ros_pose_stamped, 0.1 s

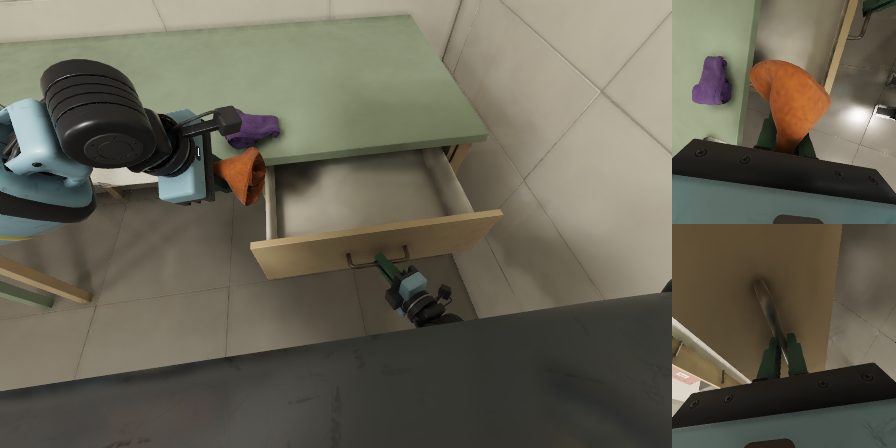R 442 -152 676, 90 37 -22, -23 0 -97, 11. L 515 128 931, 40 -21 -89, -91 0 -41, 18. Base. Head -8 58. Camera 189 -10 1280, 52 -7 -85, -14 -99 0
right_pose: {position: {x: 0.4424, y: -0.1523, z: 0.6757}, orientation: {x: -0.629, y: 0.463, z: -0.324, w: 0.535}}
right_gripper: {position: 0.0107}
left_pose: {position: {x: 0.5153, y: 0.1279, z: 0.9310}, orientation: {x: -0.672, y: 0.703, z: -0.220, w: 0.072}}
left_gripper: {position: 0.0175}
base: {forward: 0.0000, left: 0.0000, turn_left: 0.000}
head: {pan: -0.140, tilt: 1.014}

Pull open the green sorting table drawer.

right_pose: {position: {x: 0.4294, y: -0.1515, z: 0.6728}, orientation: {x: -0.628, y: 0.466, z: -0.318, w: 0.536}}
right_gripper: {position: 0.0001}
left_pose: {position: {x: 0.5142, y: 0.1278, z: 0.9317}, orientation: {x: -0.669, y: 0.706, z: -0.220, w: 0.074}}
left_gripper: {position: 0.0093}
base: {forward: -0.0001, left: 0.0000, turn_left: 0.000}
head: {pan: -0.139, tilt: 1.012}
